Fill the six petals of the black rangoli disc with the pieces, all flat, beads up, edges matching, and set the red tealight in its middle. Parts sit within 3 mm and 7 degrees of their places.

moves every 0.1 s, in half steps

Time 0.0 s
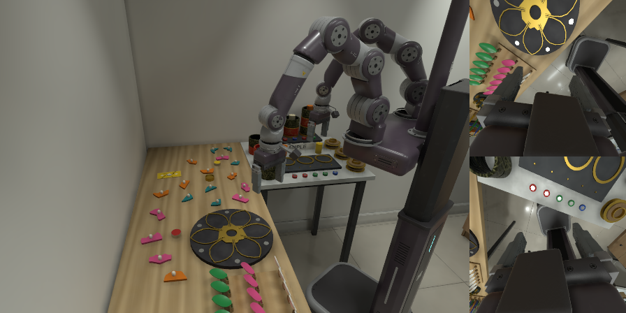C527 R596636568500600500577500564094e632520559 L526629454499600500577501563094e565516469

R502498500 L502498500
B501500502
B503501509
B505502518
B508503527
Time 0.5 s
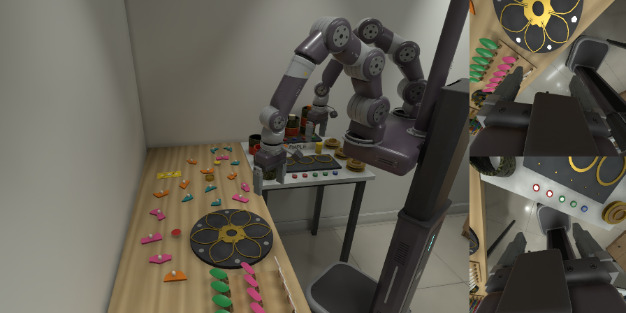C527 R592636566500600500575500566094e629520559 L527629450499600500575501566094e565516467

B511504535
B513505544
B515506551
B517507558
B519508564
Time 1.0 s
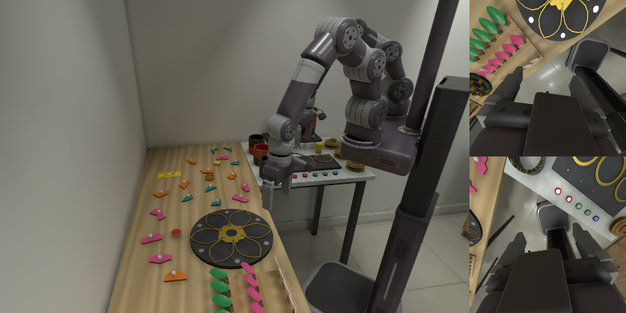C527 R574636557500600500561500579094e613520557 L532629431499600500561501579094e566516456

B520509570
B522509575
B523509577
B524510581
B524511582
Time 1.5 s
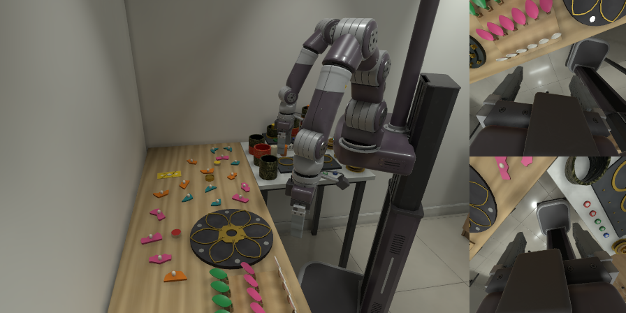C527 R553636539500600500539500592094e589520548 L544629407500600500539500592094e572516438

B524511584
B524510582
B524510581
B523510579
B522509576
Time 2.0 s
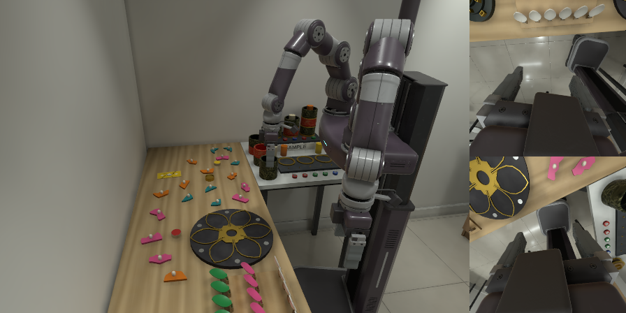C527 R534636512500600500509500600094e566520531 L566629382500600500510500600094e583516420

B521508572
B519508565
B518508560
B516506553
B514505546
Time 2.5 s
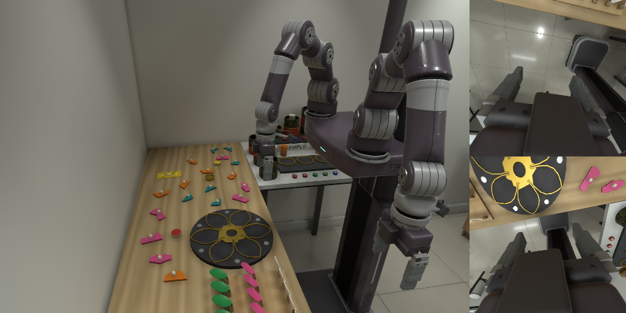C527 R526636485500600500484500599094e553520513 L589630368500600500484500599094e595516410

B511504537
B508504529
B506502521
B503501511
B504500504
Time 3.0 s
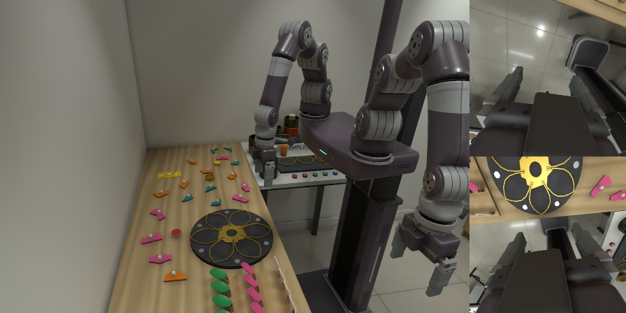C527 R525636476500600500476500597094e548519505 L598630365500600500476500597094e601516407

B512497500
B525493500
R492502503 L492498503 B539489501
B549487502
B556485502
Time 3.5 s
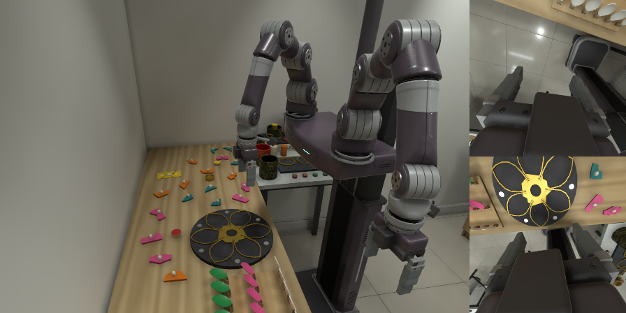C527 R506636477500600500475500597094e532520505 L579629365500600499476501597094e585516407

B558485501
B556485501
B551487502
B542489502
B529492501
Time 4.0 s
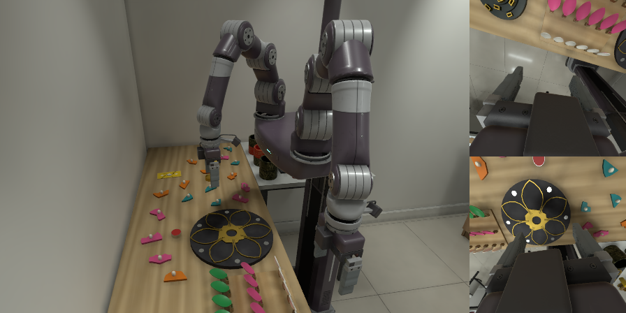C527 R478636476500600500475500597094e503519505 L552630365500600499475501597094e557516407

B515496500
hold
hold
hold
hold
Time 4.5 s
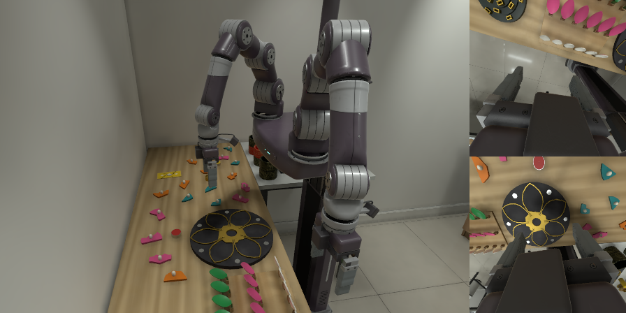C527 R477635476499600500475500597094e500519505 L551629365500600499475500597094e553516407

hold
hold
hold
hold
R502498504 L504498504
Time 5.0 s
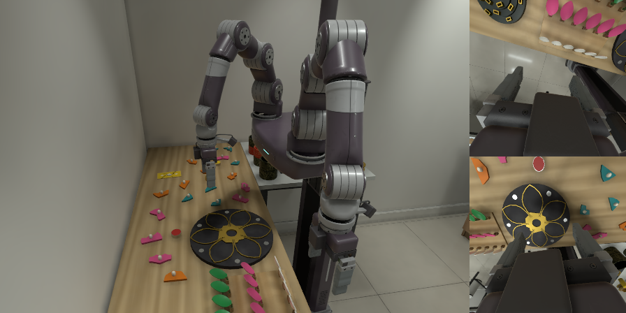C527 R476636476500600500475500597094e499520505 L550629365500600499475501597094e553516407

R495504513500502500500 L502494514
R489510525500504500460 L500490530
R478522549500506500460 L498486555
R466532570500508500460 L501480576
R456540590500512500472 L501476593
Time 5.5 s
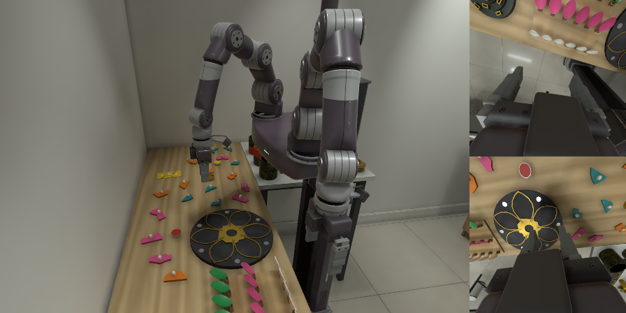C527 R470642488500600500480500598029e494522508 L550626378500600499475501597094e553511415

R449546601500514500500 L501474597
R448550605500516502500 L502478586
R448550603500516502500 L502482568
R448550605500516502500 L501488546
R448550605500516502500 L501494528
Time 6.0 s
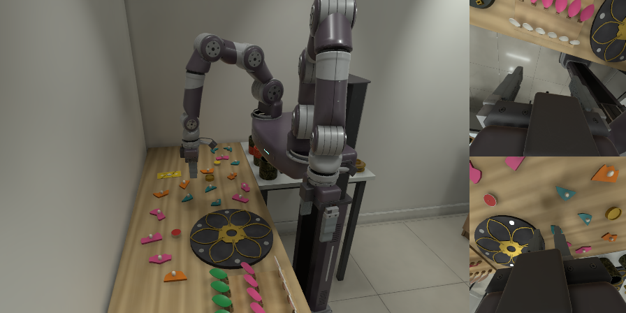C527 R457654512501600499493501600026e477531522 L550622395500600499475501597094e554504430

R448550605502514502500 L502496514
R446550605502514502500 L501498506
R448550605502516502500
R448550603500516502500
R449548601500514502500
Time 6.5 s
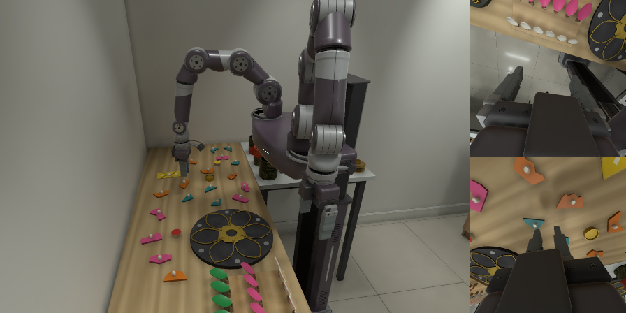C527 R442669542501600499509501600026e464544542 L550622397500600499475501597094e554504431

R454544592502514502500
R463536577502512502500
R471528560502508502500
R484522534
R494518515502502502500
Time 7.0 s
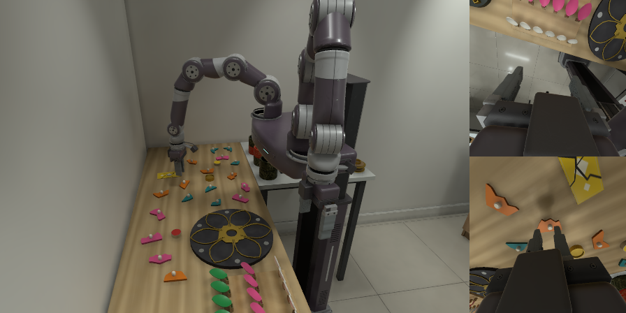C527 R434678558500600499516500599026e460555555 L550622397500600499475501597094e554504431

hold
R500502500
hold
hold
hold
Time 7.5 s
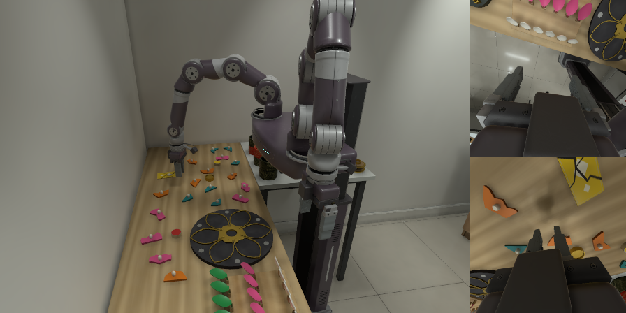C527 R434679558500600500516500599026e460557555 L550622397500600499475501597094e554504431

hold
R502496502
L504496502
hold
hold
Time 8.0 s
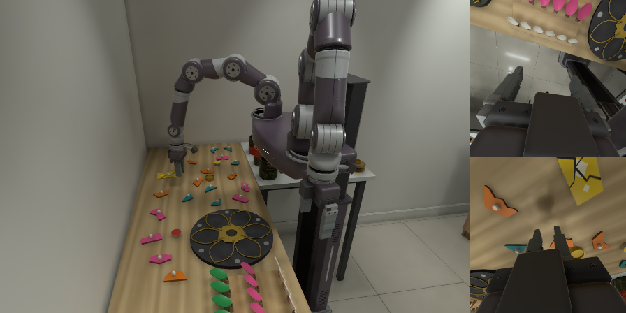C527 R434678558500600500516500599026e460557555 L550621397500600499475501597094e554504431

R502498500 L502500500
hold
R508500501
R519504506
R537508510
R556514516
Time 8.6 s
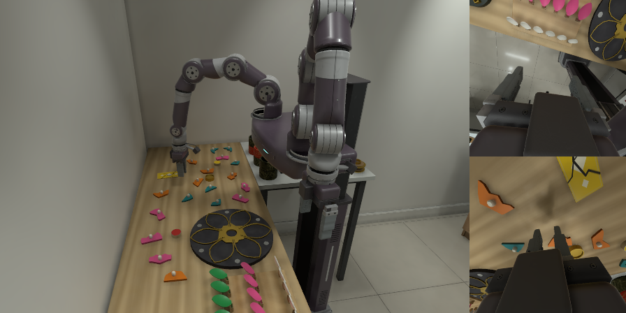C527 R437679559500600500516500599026e460556556 L550622397500600499475501597094e554504431

R567518518
R564518517
R554520514
R540524511
R527526507e511526509 Le500500498
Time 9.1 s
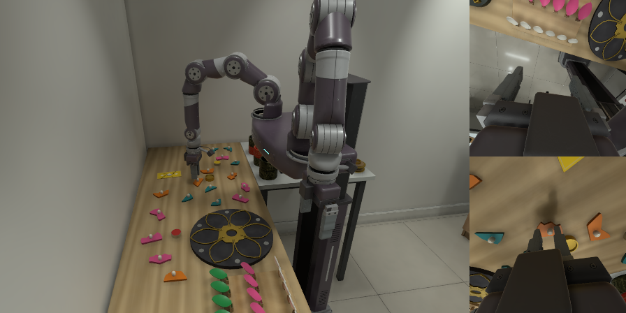C527 R452685563500600500516500599026e462559561 L550622397500600499475501597094e554504431

R512526503e512528503 Le500500496
R504522500e504524502
R502514500e500516502
R500506500498500500482e502508502 Le500502502
R500502500e500504502
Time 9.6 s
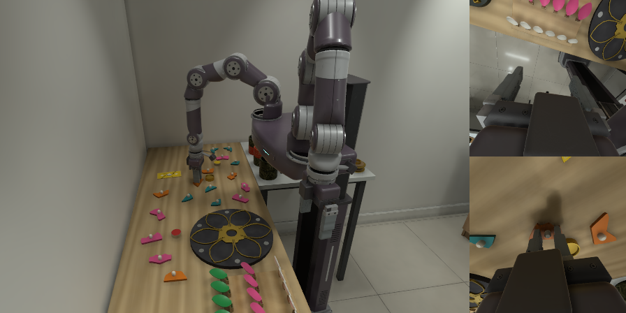C527 R454690563500600500516500599021e464564561 L550622397500600499475501597094e554504431

Re498500502
hold
hold
R502500500500500500496e514502498 Le500500498
Re526504495 Le500500496
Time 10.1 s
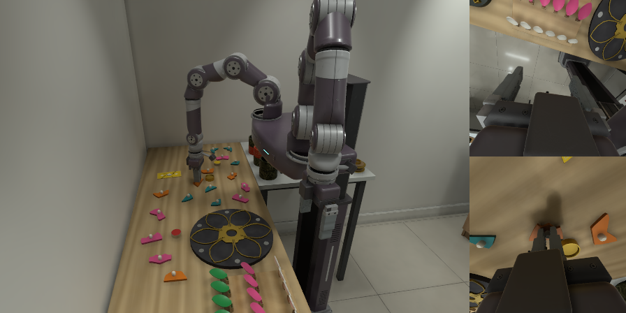C527 R453691563500600500516500599012e464565561 L550622397500600499475501597094e554504431

Re534506494 Le500500496
Re536508494 Le500500496
Re538510494 Le500500496
hold
R500492502
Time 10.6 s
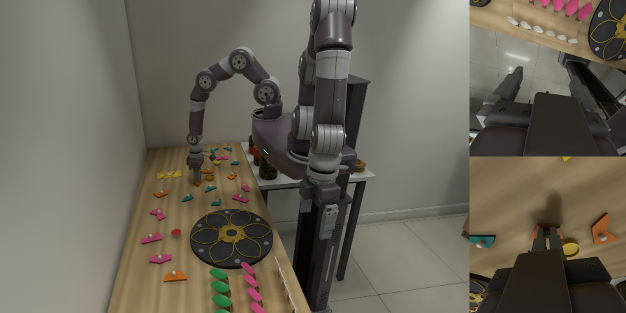C527 R454691563500600500516500599012e473567559 L550622397500600499475501597094e554503430

R500480502
R502466496
R508452483500504500500
R521452459500506500500
R536464429500508500500
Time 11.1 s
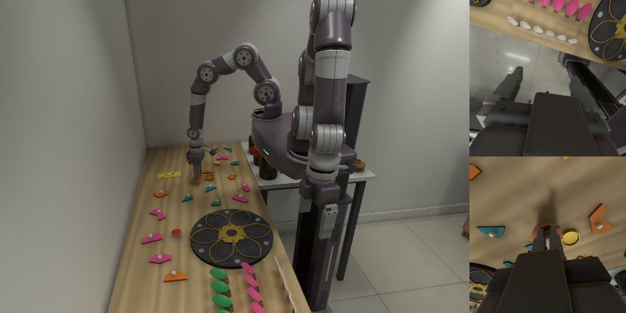C527 R455681559500600500519500598012e475557556 L550622397500600499475501597094e554503430

R547480404498510500500
R553492389498512498500
R557498383500514498500
R557500385500514500500
R557500383500512500500
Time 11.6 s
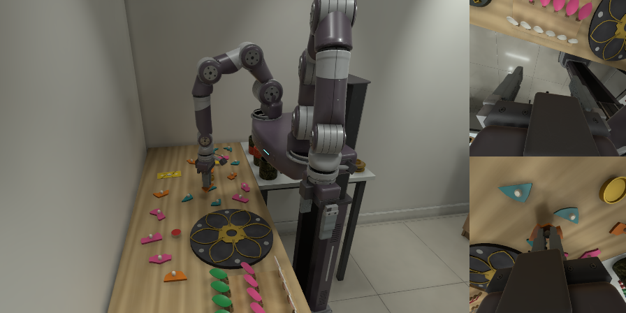C527 R470679530499600500530500595012e476553532 L550622397500600499475501597094e554503430

R554500381498512498500
R554500381498514498500
R554500381498514498500
R554500381498512498500
R554500379496512500500
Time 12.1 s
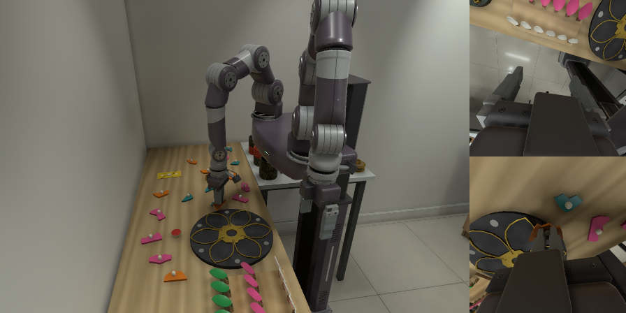C527 R483680502500600501540499592012e490553504 L550622397500600499475501597094e554503430

R554500379496514500500
R554500381498514498500 Le501504506
R555502383498512498500
R553502387498512498500
R548502398498512498500
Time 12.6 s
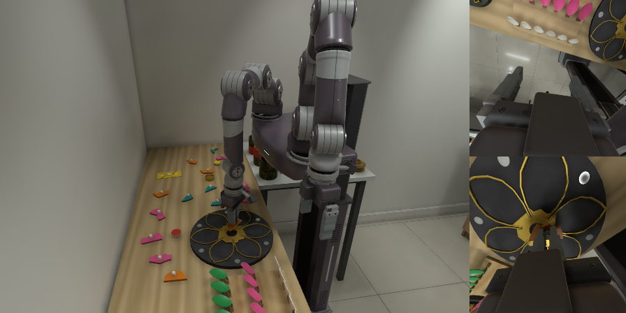C527 R498680471499600500550500587012e503554477 L550622397500600499475501597094e554504431

R542500411500510498500e579546559 Le500502498
R528500428502506500500
R518490462507506505500
R508484485e554536580 Le500498496
R502496502
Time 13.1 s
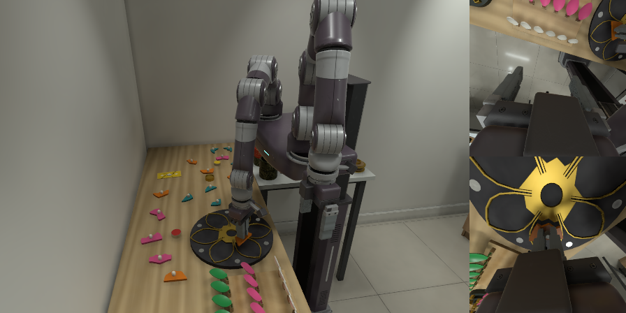C527 R507680453501600499555500583012e515561484 L550622397500600499475501597094e554504431

hold
hold
hold
hold
hold
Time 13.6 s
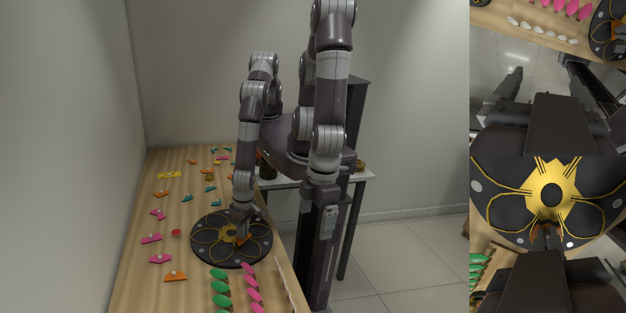C527 R507680452500600500556500583012e516563486 L550622397500600500475500597094e554504431

R501500506
hold
hold
hold
R500508498
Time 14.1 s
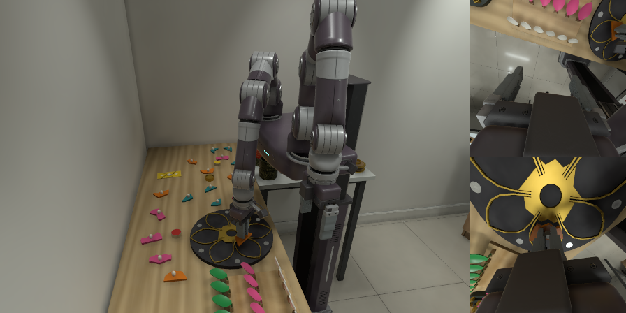C527 R507681453500600500556500583012e516563486 L550622397500600499475500597094e554504431

R501516494498498500500
R502518496
R502516500
R500512500
R500510502
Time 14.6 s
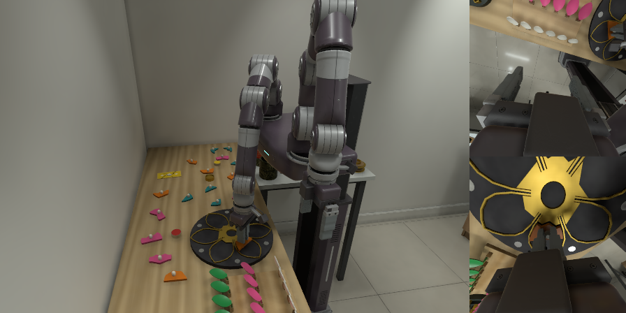C527 R507685452500600499555501583012e516567485 L550622397500600499475501597094e554504431

R498506504
R497506506
R496506504
R498506504
hold
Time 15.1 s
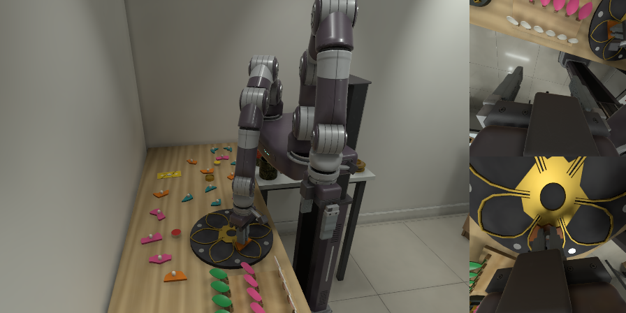C527 R507687452500600499555501583012e515568485 L551622397500600499475501597094e554503431

hold
R498502502
hold
R500498502
hold
hold
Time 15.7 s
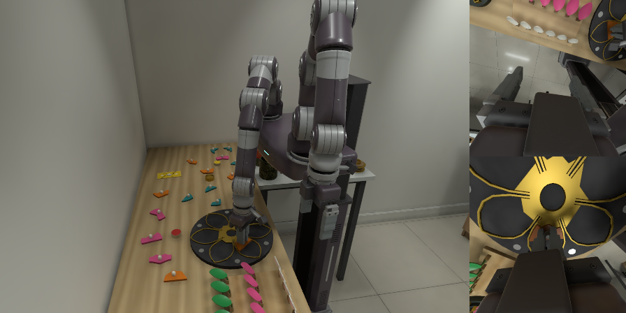C527 R507687452500600499555501583012e516568485 L550622397500600499475500597094e554504431

hold
R500500502500500500510
R500500502500500500507
hold
hold
R500496502
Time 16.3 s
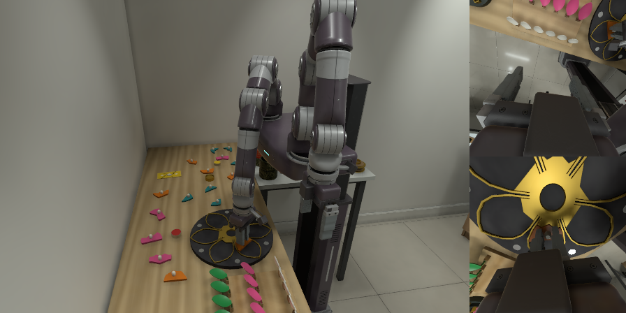C527 R507687452500600499555501583019e516569485 L550622397500600499475501597094e554504431

R498488502
R498478502
R494472515500502500500
R488468532500504500507
R477476561500506500500
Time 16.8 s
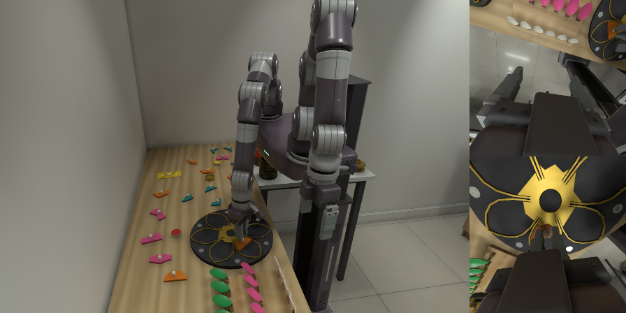C527 R505682455500600499556501583025e515563487 L550622397500600500475500597094e554504431

R468486588502508500500
R460492605502510500500
R455496614500512500500
R455500618500512500500
R456500620502512502500
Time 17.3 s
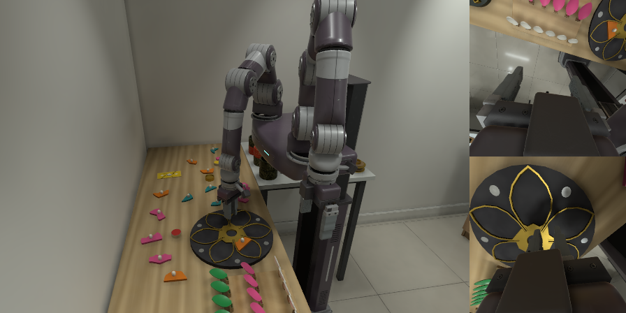C527 R494680483500600499564501577026e504555499 L550622397500600500475500597094e554504431

R456498620502512502500e454492568
R456498620502512500500e455496582
R454500620500512500500
R453500618500512500500e432496576 Le498500500
R455500618500512500500e436496586
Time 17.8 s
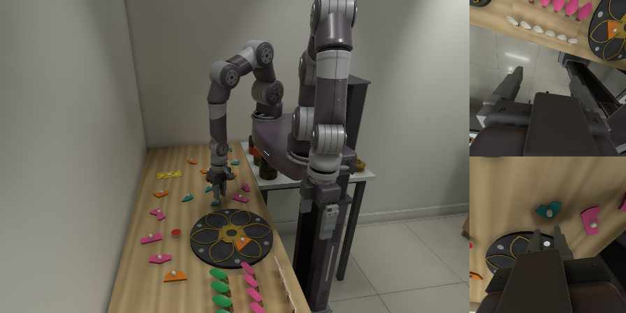C527 R482679514499600499572501569026e488553518 L551622397500600500475500597094e554504431

R453500616500512500500e462500605
R453498612502512500500e480502605
R456498606502510500500
R460498589502508502500
R466498572502508502500
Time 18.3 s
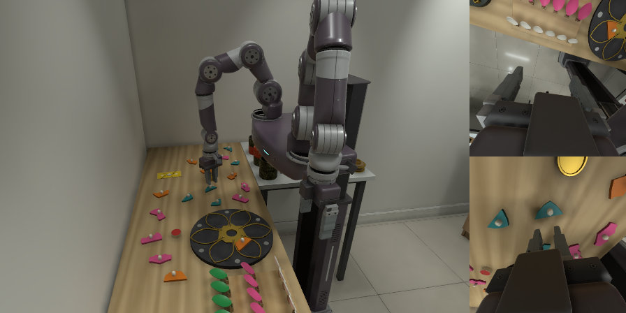C527 R472680543500600498579501562026e476553544 L550622397500600499475500597094e554504431

R476496551
R484498532502504500500
R488498516
R495498507
hold
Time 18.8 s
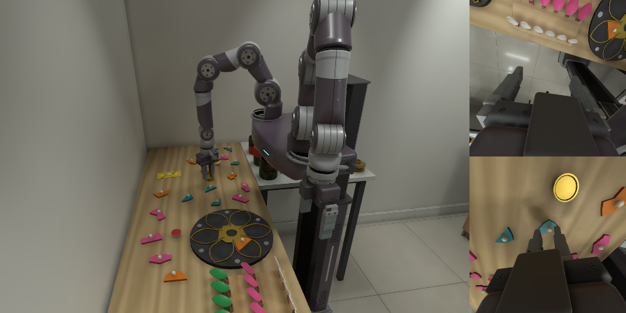C527 R468680550500600499581501559026e475553551 L550622397500600499475501597094e554504431

hold
hold
hold
hold
R500498498
hold
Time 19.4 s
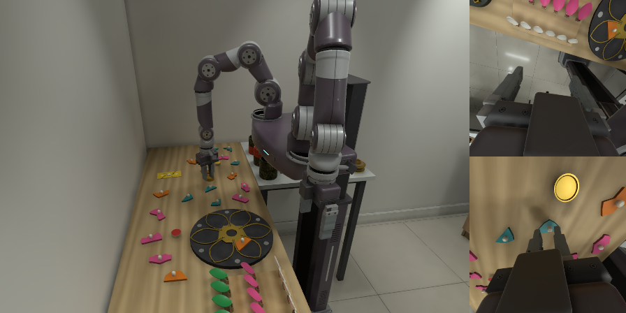C527 R468679550500600500581501559026e476553550 L550622397500600499475501597094e554504431

hold
hold
R505510495
R511520491
R513530490
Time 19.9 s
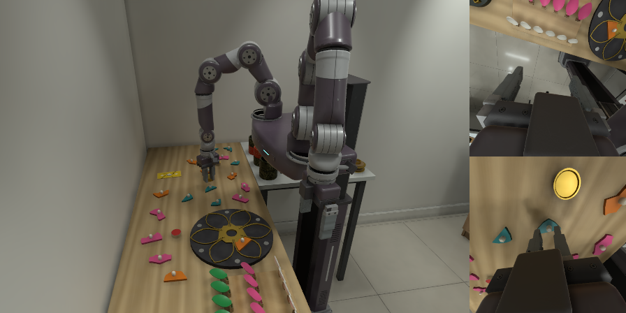C527 R469682549500600500581500559026e476555549 L550622397500600499475501597094e554504431

R511536491
R507536495
R504528500
R502518502
R500512500500500500482
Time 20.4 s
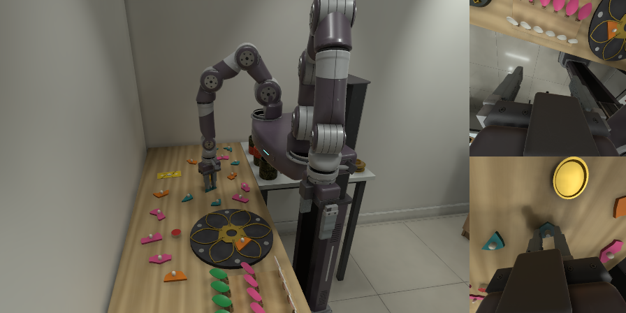C527 R470690548500600500581500559026e477563548 L550622397500600499475501597094e554504431

hold
hold
hold
R502498502
R502488502500500500496
R502474500500498500500
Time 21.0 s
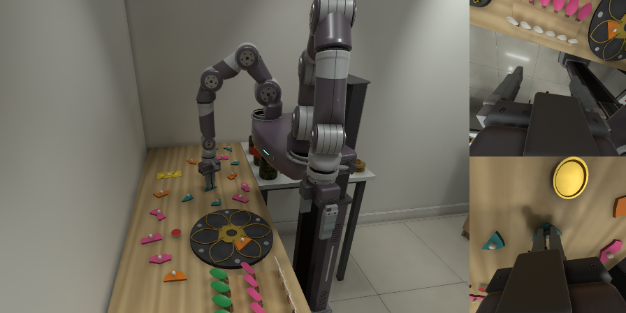C527 R470689548500600500581500559012e478563548 L550622397500600499475501597094e554504431

R501458492500490500500
R503452477500478500500
R508460447500462500500
R513472418500448500500
R516486395500438500500
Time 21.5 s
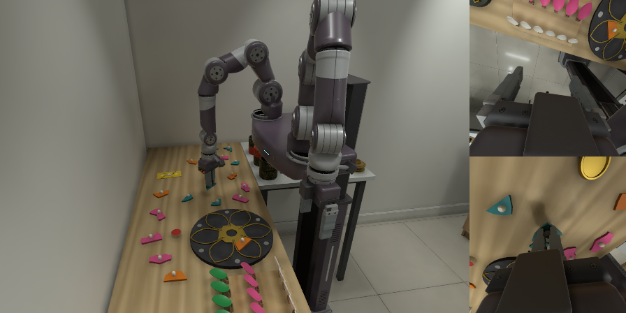C527 R472679534500600501558500582012e482554538 L550622397500600499475501597094e554504431

R518496383498432500500
R518500377498428500500
R520504379498428498500
R520504379498428498500
R520504381498430500500
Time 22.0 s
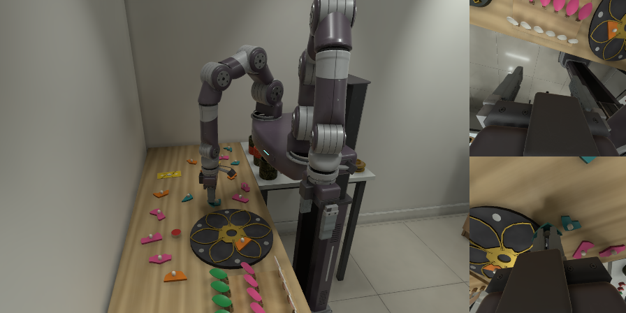C527 R476679501500600501496499600012e484553510 L550622397500600499475501597094e554504431

R518504399498440500500
R515502420498452498500
R512502432498458498500
R509502441498464500500
R507502455498472500500
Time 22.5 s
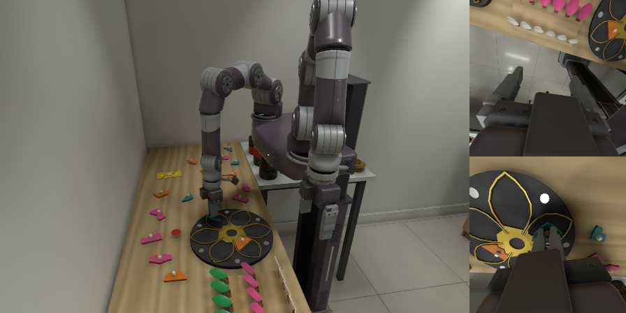C527 R479680480499600500457500590012e486554490 L550622397500600499475501597094e554504431

R506502467500478500500
R506500469500480498500
R508498467498480498500
R506500467498480498500
R504500469498480500500
